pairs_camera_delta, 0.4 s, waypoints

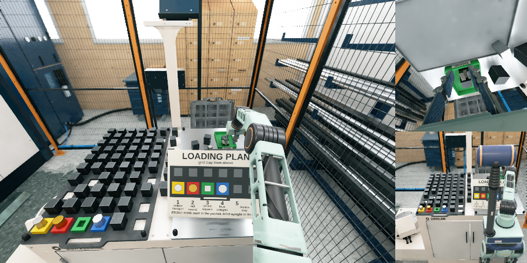R 209 64 1014, -3 55 83, -100 4 -6, 40. Base. Camera 705, 0 -84 -54

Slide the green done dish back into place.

position x=+1 y=+15 z=+4 | base forward=+0 left=+0 turn_left=+0.0
